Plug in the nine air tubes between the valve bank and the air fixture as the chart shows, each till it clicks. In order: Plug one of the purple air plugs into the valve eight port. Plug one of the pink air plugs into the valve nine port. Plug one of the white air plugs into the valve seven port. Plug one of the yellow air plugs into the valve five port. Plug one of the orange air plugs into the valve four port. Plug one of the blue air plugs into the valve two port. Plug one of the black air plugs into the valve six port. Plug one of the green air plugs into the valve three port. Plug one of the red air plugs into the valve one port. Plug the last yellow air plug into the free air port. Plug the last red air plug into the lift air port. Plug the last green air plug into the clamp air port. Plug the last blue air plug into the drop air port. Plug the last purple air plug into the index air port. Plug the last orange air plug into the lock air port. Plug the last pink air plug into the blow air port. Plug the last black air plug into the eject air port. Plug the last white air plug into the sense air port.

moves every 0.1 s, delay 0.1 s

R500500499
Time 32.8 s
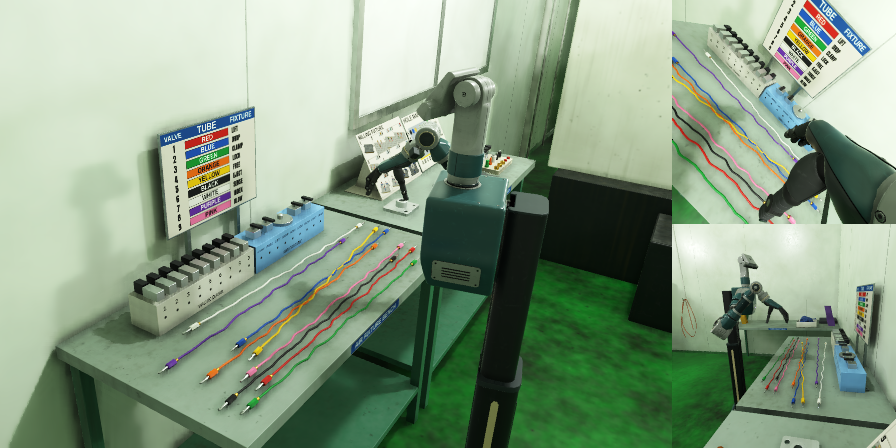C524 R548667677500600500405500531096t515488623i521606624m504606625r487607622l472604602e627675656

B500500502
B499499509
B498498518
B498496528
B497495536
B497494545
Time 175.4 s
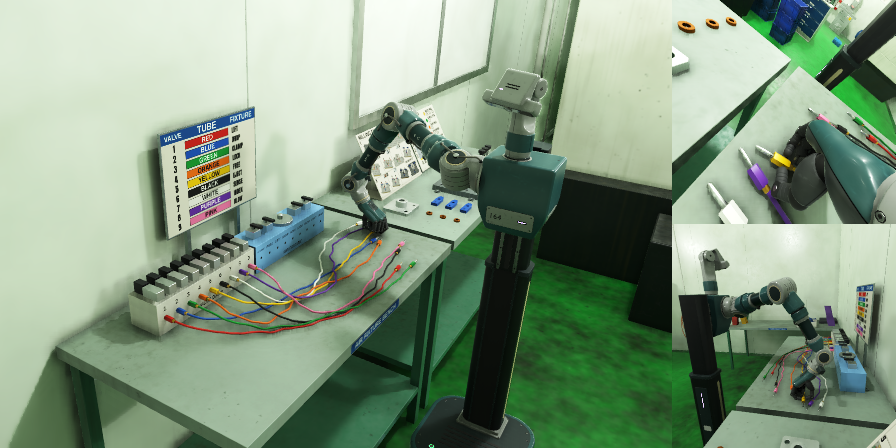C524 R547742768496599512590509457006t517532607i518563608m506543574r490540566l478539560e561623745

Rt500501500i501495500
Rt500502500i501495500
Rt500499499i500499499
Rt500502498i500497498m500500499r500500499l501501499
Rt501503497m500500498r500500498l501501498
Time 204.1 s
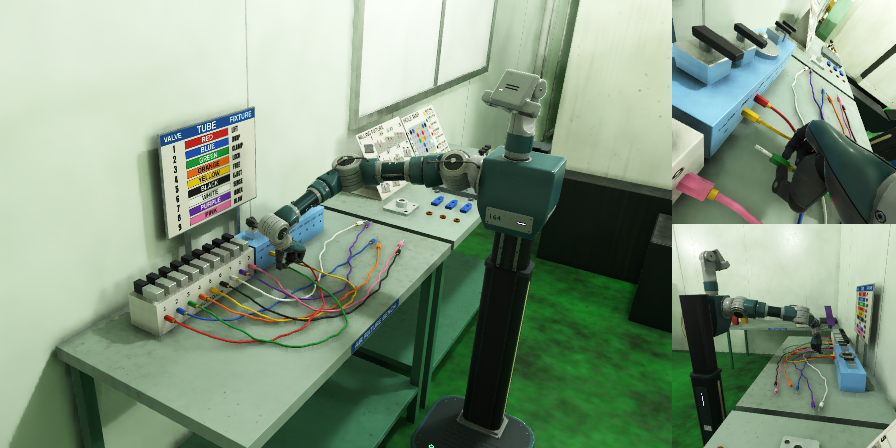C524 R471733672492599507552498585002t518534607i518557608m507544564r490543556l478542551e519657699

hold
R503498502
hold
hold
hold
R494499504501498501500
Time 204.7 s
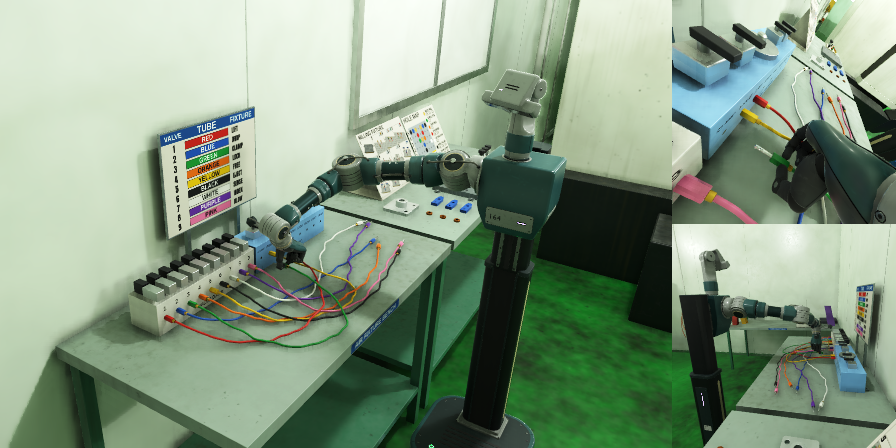C524 R472733673492599507552498585002t518534607i518557608m507544564r490543556l478542551e519657699

R486500508502496503500
R482500511502495504500
R481500512502495504500
R485500510501496503500
R491500506
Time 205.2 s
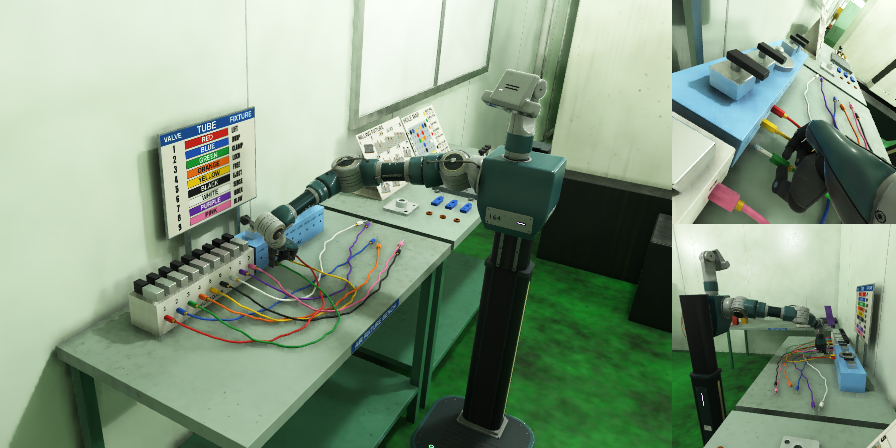C524 R463733677487599509546498589002t518534607i518557608m507544564r490543556l478542551e519658698

R494499504
R495498504
hold
hold
hold
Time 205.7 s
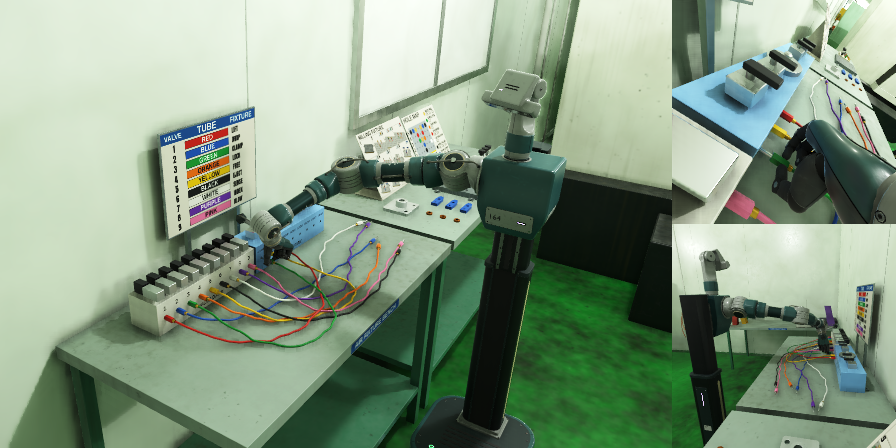C524 R460733679486599509545498589002t519534607i518557608m507544564r490543556l478542551e519658697

R498499503
R493499506
R491499507t501519488i504484490m500501499
R490499508
R490500507
R489500508
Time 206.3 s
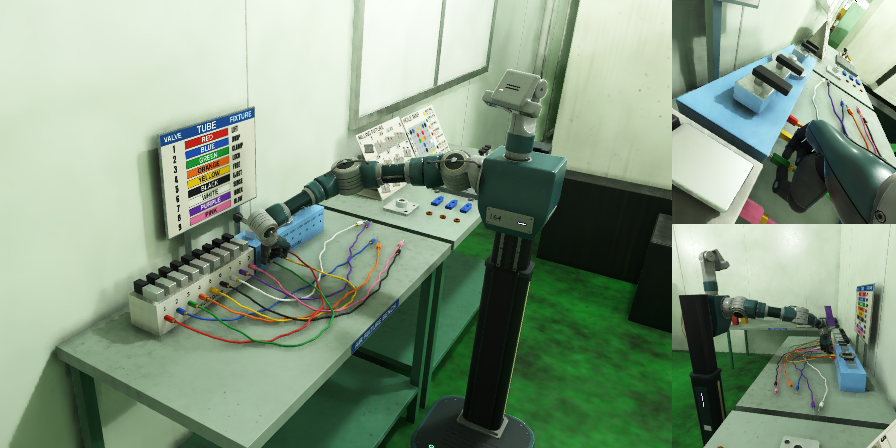C524 R457733681487599509545498589003t517534607i518558608m506545563r489543556l478542551e519659695

R490500507
R492500506
hold
hold
R498500503
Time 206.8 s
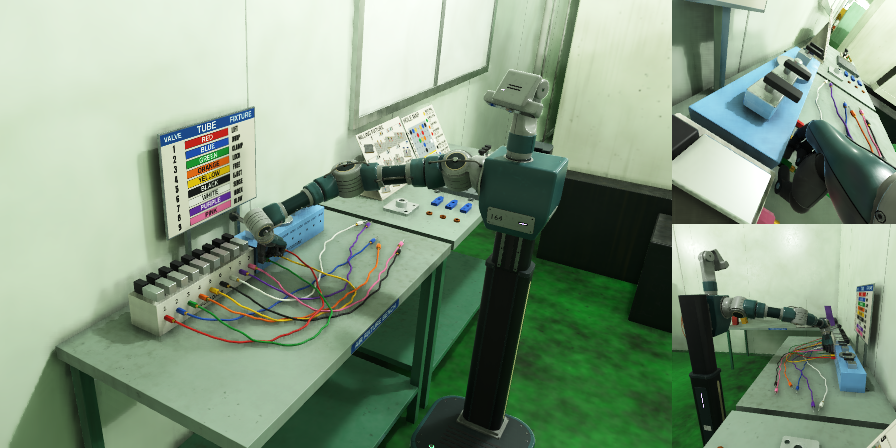C524 R454733682486599509545498589003t515534607i518558608m506545563r490543556l478542551e518660693

R501500501
R503500500
R505500499
hold
hold
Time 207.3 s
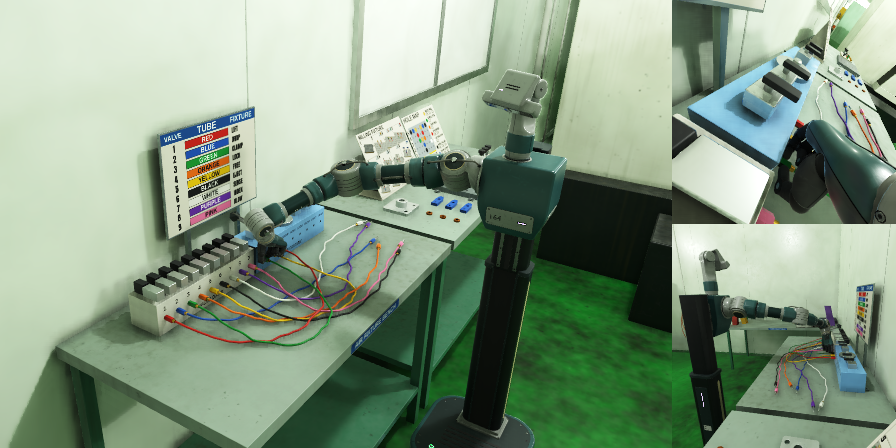C524 R454733682486599509545498589003t516534607i518558608m506545563r490543556l478542551e518660694

Rt503514492i503487492
R503500500t501505498i501495498
R503499500t500499500i500501500
R504498499t500499500
R508493497t500498500i500502500
R513486494500502500500t500497500i500503500
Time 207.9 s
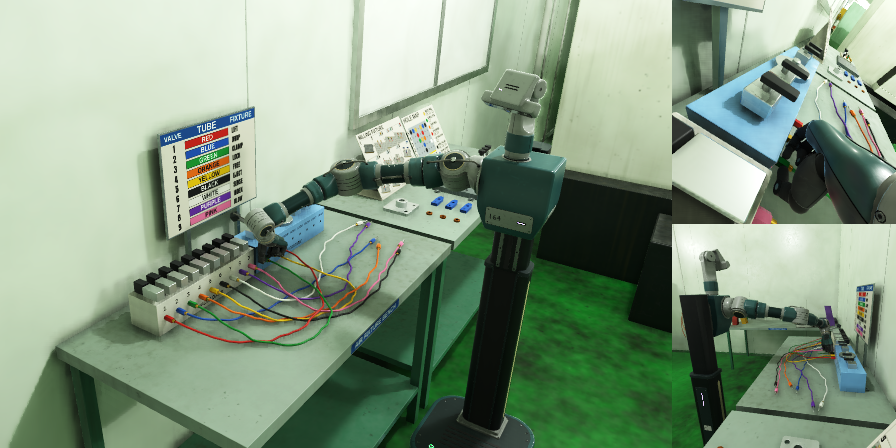C524 R455733682486599509545498589004t516533607i518559608m506545563r490543556l478542551e518659695

R522478490500508499500t500494500i499507499m500499502r500499501l500499501
R531474489500514498500t500496500m500499505r500500503l500498504
R540480503499520498500t501498500i499504500m500500506r500498506l500499503
R546489520499524497500m500500506r500499503l501499505
R548496534499525497500m500500506r501497504l501499504
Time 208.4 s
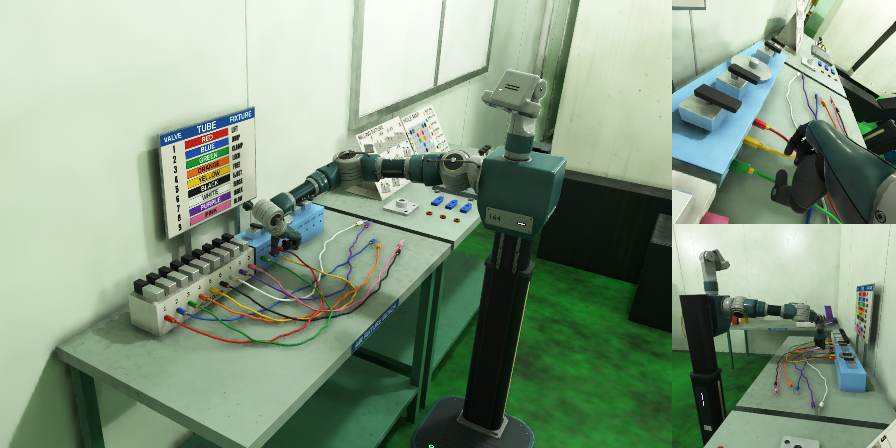C524 R470723680490599511564498577013t517527607i517566608m506545568r490542560l478540554e520654701

R547500538499524496500m500499505r501498504l501499504
R546501539499524496500
R546502539499524497500r500500502
R546502540499524497500l500500501
R547502541499524497500r499501501
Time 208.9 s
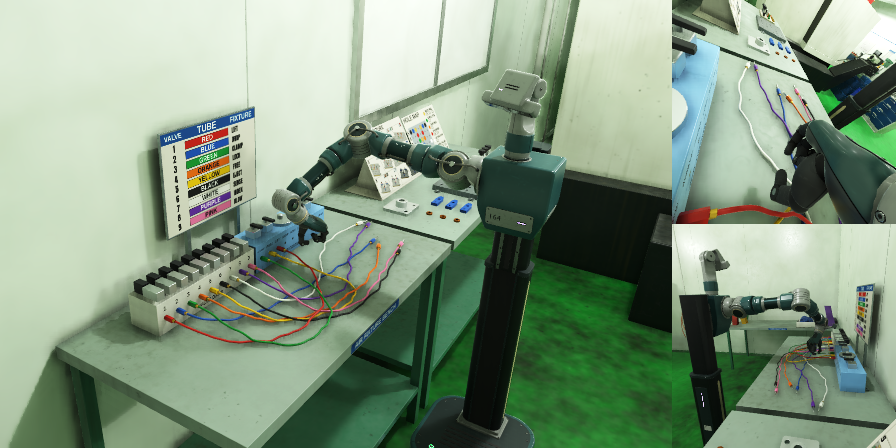C524 R494724700500599513590494544012t517528607i517566608m507544574r491539565l479539559e528635718

R546502541498524497500
R546502541498524497500e519473515
R546503541499524497500e519479515
R546503541499524497500
R546504541499523497500
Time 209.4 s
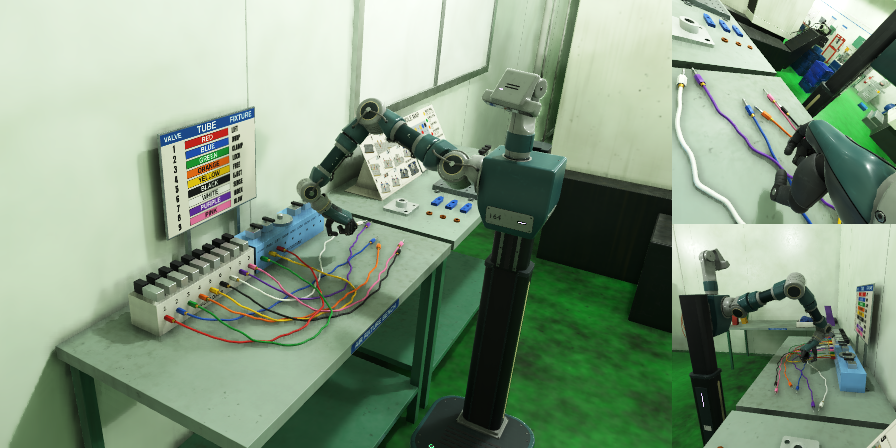C524 R519725720510599509599490502012t517528607i517566608m507544574r490540566l478539560e539618726

R544505540499523497500
R540510535499521497500
R533515530500518498500
R524515521500514499500
R516511514500509499500
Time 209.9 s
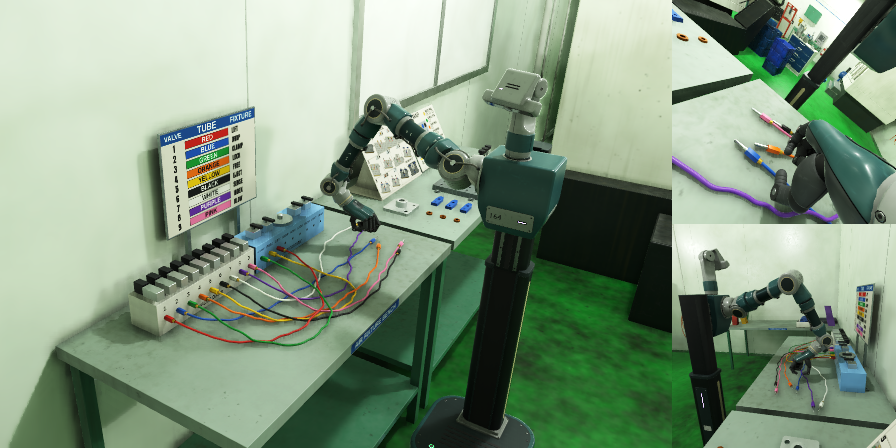C524 R540730738517599503593485466012t517528607i517566608m507544574r490540566l478539560e545614731

R509505506500505499500
R504501501
hold
hold
hold
hold
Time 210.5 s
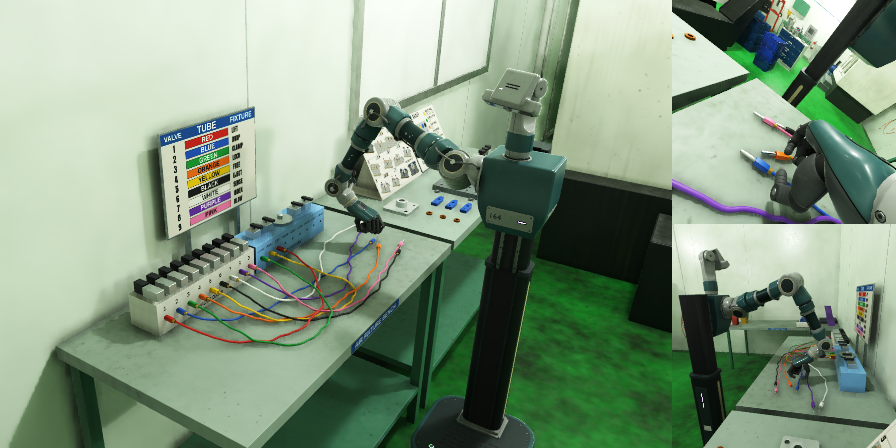C524 R543732741518598502590484460012t517528607i517566608m507544574r490540566l478539560e545616732

R499500497
hold
hold
hold
R503505502500502500500
R505511505500505500500
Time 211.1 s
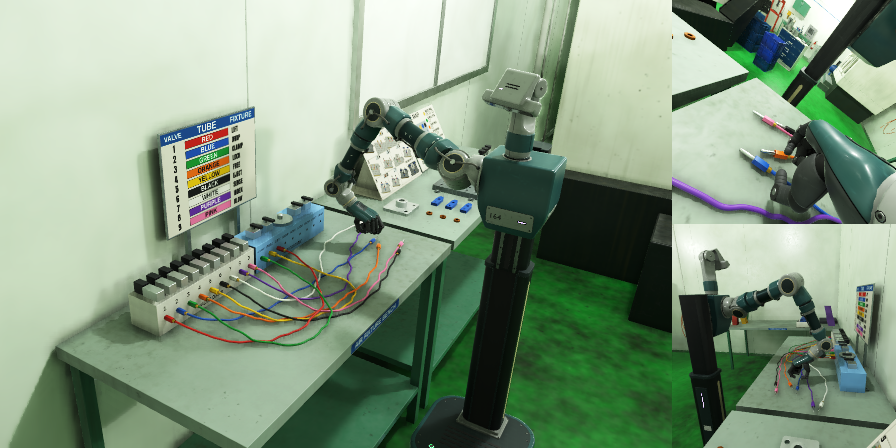C524 R543732740518598502590484460012t517528607i517566608m507544574r490540566l478539560e545616732

R505516507500507500500
R505519508500507501500e495521503
R504518504
R503514501500502500500
R501507499
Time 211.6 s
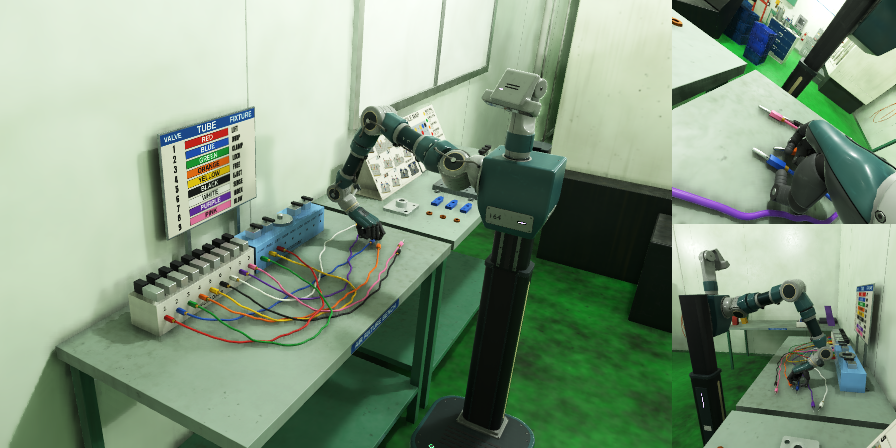C524 R545740744517598500586485451012t517528607i517566608m507544574r490540566l478539560e543624733

hold
hold
hold
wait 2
Rt501505500i501495500
hold
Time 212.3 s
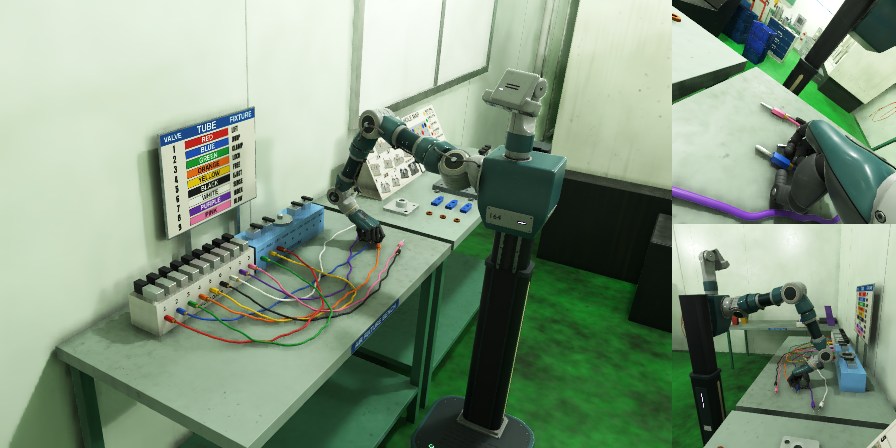C524 R545742744518598500586484451012t517528607i517566608m507544574r490540566l478539560e542625733

Ri500495500
Ri501495500
Rt500501500i501495500
Rt500502500i501495500
Rt500501498i500497498
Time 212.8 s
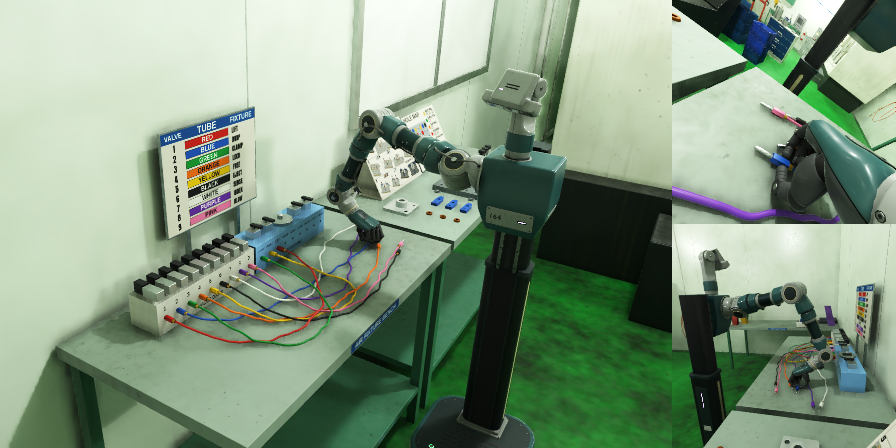C524 R545742744518598500586484451004t518532607i519558609m507544574r490540566l478539560e542625733

R501500499t500508495i501491494m500500498r500500498l500501498
Rt501515491i503486490m500500497r500500497l501500497
Rt502517491i504485490m500500497l501500497
Rt502518491i504483489m500500497r500500497l501501497
Rm500500497r500500497l501501497
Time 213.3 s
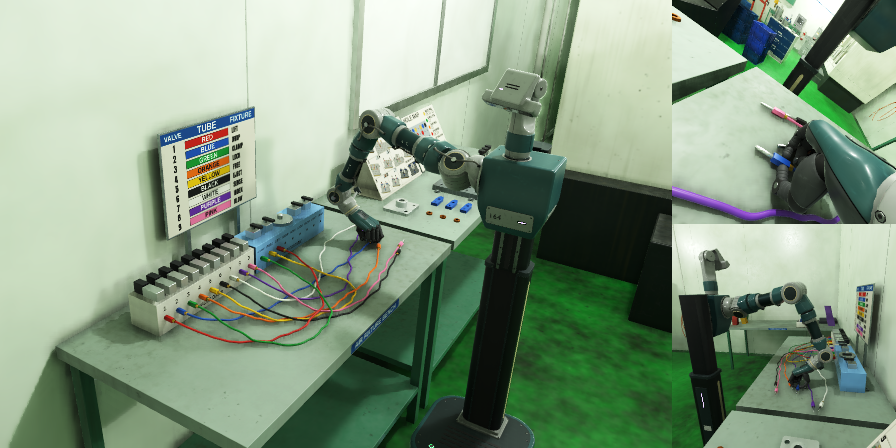C524 R545742744518598500586484451002t518534606i518558608m507544571r490540563l479539557e542625733

Rm500500497
R501499499i504482488m500500497r500501497l500500498
R501497499
R501494499m500500497r500501497l500500498
R499488497500498501500
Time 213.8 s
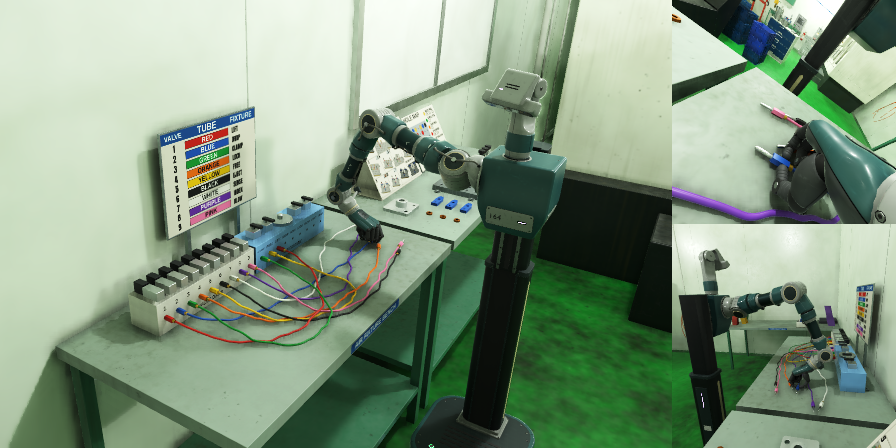C524 R545742744518598500586484451002t518534607i518557609m507544566r490541559l479540553e542625733

R496482494500494501500
R491476489500489502500m500501498r500501499l500501499
R484472483500483504500
R478473478499478505500e506479496
R474478474499475505500t501518489r499501499l500501499e502487495
